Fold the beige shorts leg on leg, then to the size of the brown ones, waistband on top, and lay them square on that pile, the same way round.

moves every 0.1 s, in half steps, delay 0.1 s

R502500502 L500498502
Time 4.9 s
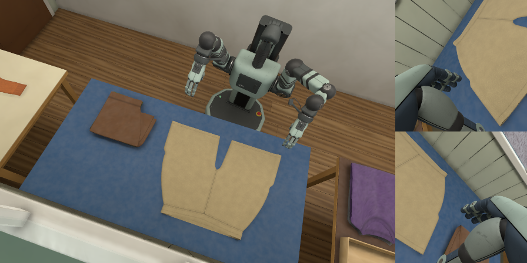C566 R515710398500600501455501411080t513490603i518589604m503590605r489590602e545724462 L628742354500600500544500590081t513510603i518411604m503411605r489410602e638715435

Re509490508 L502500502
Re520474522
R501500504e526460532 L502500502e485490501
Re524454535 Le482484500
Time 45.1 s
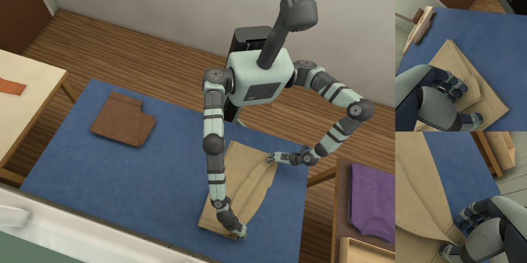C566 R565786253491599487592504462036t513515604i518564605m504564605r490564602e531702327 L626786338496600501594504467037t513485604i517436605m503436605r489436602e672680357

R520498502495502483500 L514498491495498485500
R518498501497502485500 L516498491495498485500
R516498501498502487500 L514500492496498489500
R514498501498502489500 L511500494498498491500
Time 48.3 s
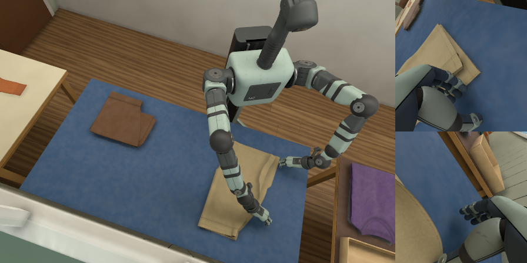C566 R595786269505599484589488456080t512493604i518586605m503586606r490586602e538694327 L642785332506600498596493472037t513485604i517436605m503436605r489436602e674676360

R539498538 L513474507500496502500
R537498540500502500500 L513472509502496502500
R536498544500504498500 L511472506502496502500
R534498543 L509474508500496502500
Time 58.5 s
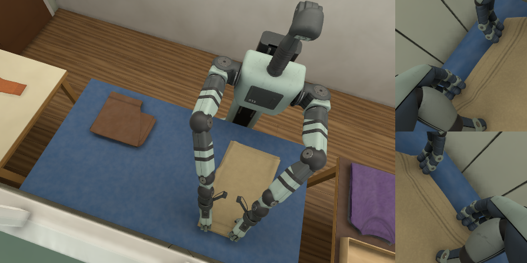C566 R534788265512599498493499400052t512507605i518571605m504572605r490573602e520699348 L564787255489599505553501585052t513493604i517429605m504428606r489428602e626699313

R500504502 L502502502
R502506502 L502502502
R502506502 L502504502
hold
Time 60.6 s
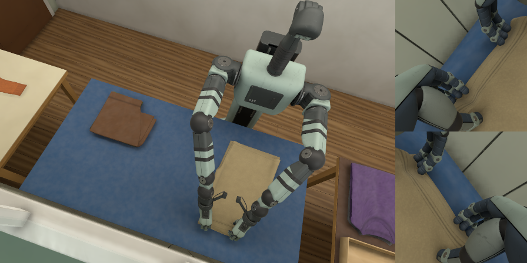C566 R534789265512599498493499400040t512509605i518561606m504562605r489560602e520700348 L564788254488599504553502585033t513484605i517441605m504437605r489438602e625700313

Ri500493500m499495500r500494500 Lt500495500i500506500r500506500
Ri500492499m500495500r500494500 Lt500495500i500506500m499504501r500506500
Rt500506500i499491499m500495500r500494500 Lt500494500i500506500m499504501r500506500
Rt500507500i499491499m500495500r500494500 Lt500494500i500507500m499504501r500506499
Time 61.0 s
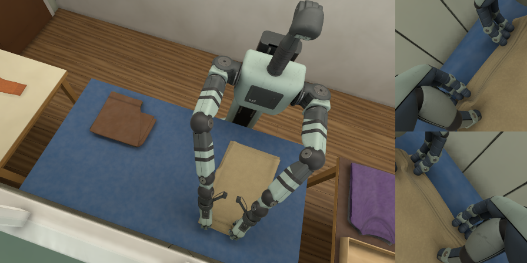C566 R534789264512599498493499400034t512510605i518556606m503557605r489554603e520700348 L564788254488599504553502585024t513480605i517447606m504441605r489443603e625700313

Rm500495500r500494499 Lt499494499i500507499m500504500r500507499
R497508504t500508500i500492499m500495500r500493499 Lt499493499i500508499m500504500r500506499
Rt500503499i500492499m500495500r500494499 Lt499493499i500508498m500504500r500506500
Ri500492499m500495500r500494500 L503506505i500507499m500504501r500505500
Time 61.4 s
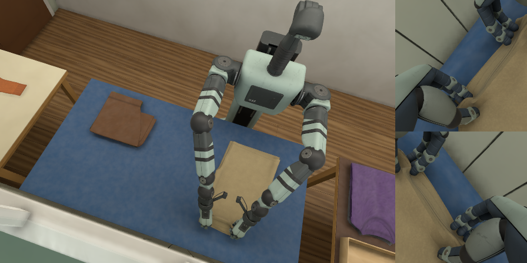C566 R534789264512599498493499400026t512511605i518550606m504551605r489548602e520700348 L564788254488599504553502585013t513476605i517454606m504447605r489449602e625700313

Ri500492499m500495500r500495500 Lt500494500i500507499m500504501r500505500
Rt500503500i500492498m500495500r500494500 Lt500499499m500504500r500506500
Ri500493498m500495500 Lm500505500r500506500
Rm500495500 Lt500498499i500502499m500505500r500506499
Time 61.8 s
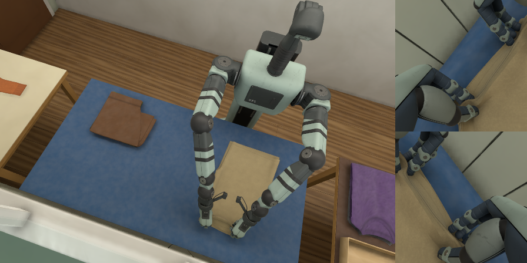C566 R534789264512599498493498400021t513511604i518544606m504546605r489541603e521701348 L564788254489599505553502585008t513475606i518458605m504451605r489454603e625700313

Rm500495500 L504508503m500504500r500506499
Rm500495500 Lm500505500
R498508508t501524496i498488495m500495497
Rt503539488i496481490m500492494 Lm500505500
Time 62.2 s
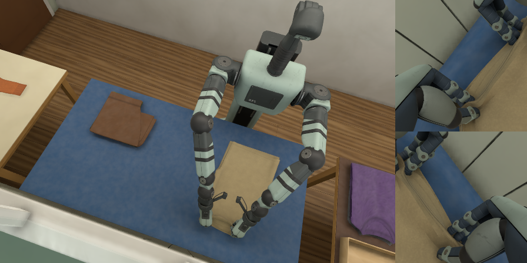C566 R534788264512599498493498400018t513510605i519541605m504541606r489539602e520700348 L564788254489599505553502585006t513477605i518461604m504456605r489460603e625700313

R497508506t505547480i497477485m501489492 L505508505t500486497i499505498m500502499
Rt504543480m502489493 Lt502471489i498513493m500506496r501501500
Rm502489495 L506508503t505459478i497520487m501510493
Rt503541480m502489494 Lt505458476i496523486m501510494
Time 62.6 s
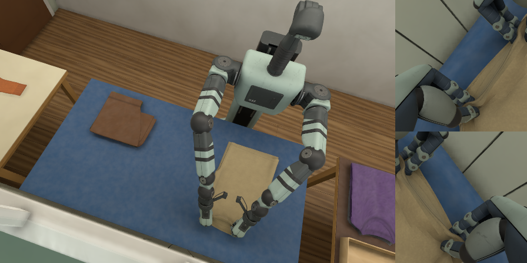C566 R534788264512599498493499400005t515520604i517538604m503539604r489539602e520700348 L564788255489599505553502585002t513474605i518461604m504458605r489461602e625700313

Rm502488494
Rt503541479m501487493
Lt506458475m502508496
Rt503542479
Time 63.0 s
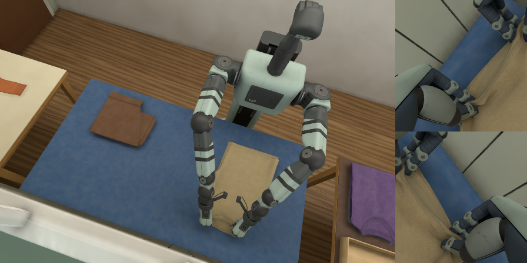C566 R534788264512599498493499400005t515521604i518539604m503538605r489539602e520700348 L564788255489599505553502585000t513473605i518461604m502461603r489461603e625700313

Lm502509495
hold
R497508506t503542478
R497500506 L501500504
R498492508 L503490507
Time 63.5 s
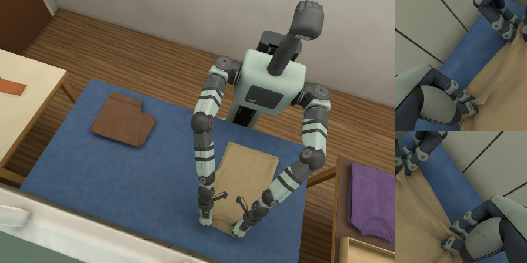C566 R534788264512599498493499400005t515521604i518539604m504538605r489539602e520700348 L564788255489599505553502585000t513473605i518461605m503462603r490461603e625700313

R498480510 L503478507
R500468512 L503468507
R500462512 L504462511
R502460511 L506460511500502500500
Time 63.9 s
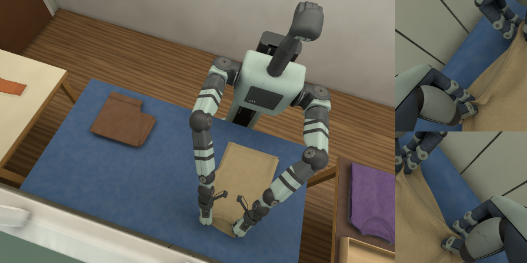C566 R534785266512599498493499400004t515522604i518540605m504538605r489539602e519696349 L564784255489599505553501585000t513472605i518461605m503462604r490461603e627696313

R502462511 L504462509
R500464508i496476485 L503466507
R498470508500502500500 L503470507
R500474508 L503474507
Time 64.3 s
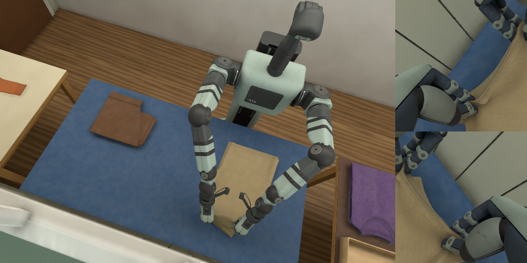C566 R534777267512599498493499400004t515522604i518540605m504538605r489539602e518689351 L565777257489599506553501585000t513472605i518461605m503461604r490462603e629689314

R501482506 L503482505
R501490504
L502498502
hold
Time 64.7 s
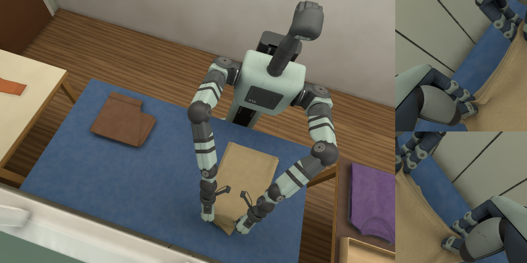C566 R534774268512599498492499400004t515522604i518540605m504538606r489539602e517686352 L565773258489599506553501585000t513472605i518460605m503461604r490462603e630687314

hold
hold
R498506500 L500508500
R498516498 L500516498
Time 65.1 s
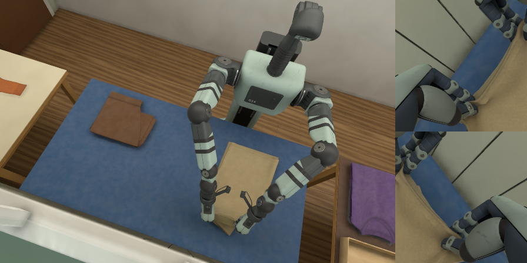C566 R534774268512599498492499400004t515522604i518540605m504538606r489539602e517686352 L565773258489599506553501585000t513472605i518460605m503461604r490462603e630687314

R499524496 L501524496
R499526496500498500500 L499526496
R497528495 L499530496
R497530495 L499530496
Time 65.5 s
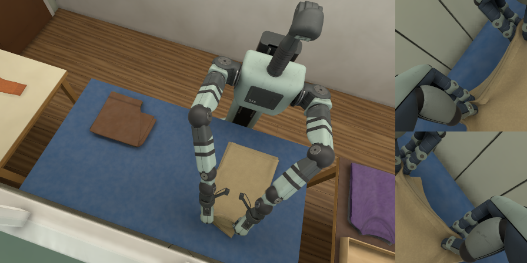C566 R534779266512599498493499400004t515522604i518540605m504538606r489539602e518690350 L565779256489599506553501585000t513472605i518460605m503461604r490462603e628691314

R499528496 L499530496
R499526494 L499526496500498500500
R499524496 L499524496
R500518498 L500520498
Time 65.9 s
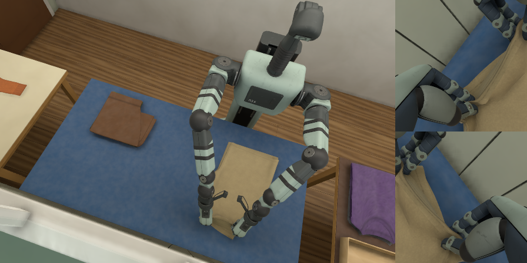C566 R533785265512599498493499400004t515522604i518540605m504538606r489539602e520696349 L564785255489599506553501585000t513472605i518460605m503461604r490462603e626696313

R500510500
L502502502
hold
hold
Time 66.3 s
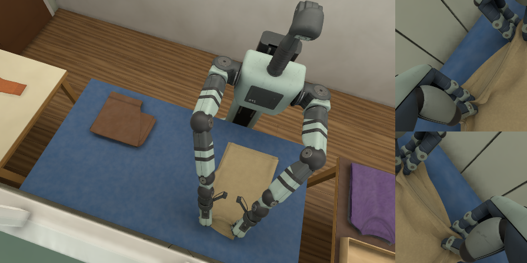C566 R533787264512599498493499400004t515522604i518540605m504538606r489539602e520699348 L564787255489599506553501585000t514472605i518460605m503461604r490463602e625699313

Lt505459476i496523486m501509495
Lt503471486i498511494m500498499r498491502
Lt500500499i500486502m500478503r498476503
Lt499523500i500469501m500469502r499466501
Lt499530500i499467500m500467500r501469498
Lt499528500i499470497m500477499r502480497
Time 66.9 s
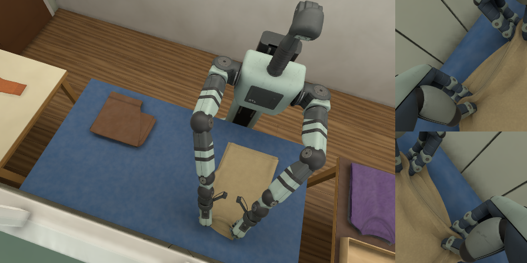C566 R533787264512599498493499400004t515522604i518540605m504538606r489539602e520699348 L564787255489599506553501585015t513473604i518448607m503444606r488442605e625699314

Lt500512499i499482496m500485498r501491498
Lt500502500i500496499m500496500r501498500
Li500503501m500501500
Lm500504501r500501500
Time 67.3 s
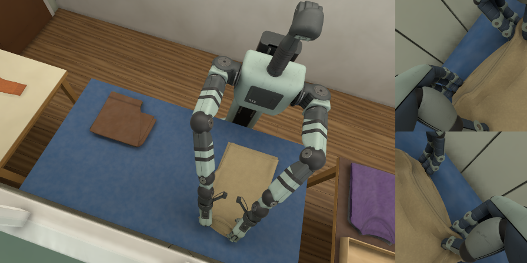C566 R533787264512599498493499400004t515522604i518540605m504538606r489539602e520699348 L564787255489599506553501585066t513499604i517419604m503421605r489423602e625699313

Lt500498500i500504501m500501500
Lt500491500i500507501m500501500r500504500
Lt501484500i500510501m500503500r500505500
Lt501484499i500510500m500505500r500505500
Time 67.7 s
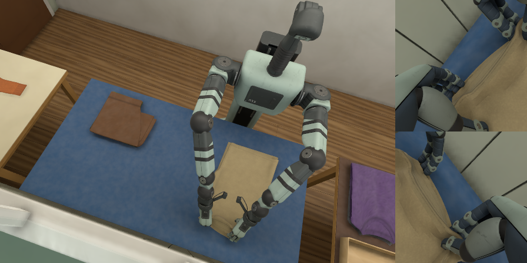C566 R533787264512599498493499400004t515522604i518540605m504538606r489539602e520699348 L564787255489599506553501585059t513495605i517425605m503423605r490425602e625699313

Lt500491499m500505500r500505500
Lt500496499i500506499m500507500r500507500
Lt499507500i500499500r500503500
Lt499511501i500494500m500501500r500498500
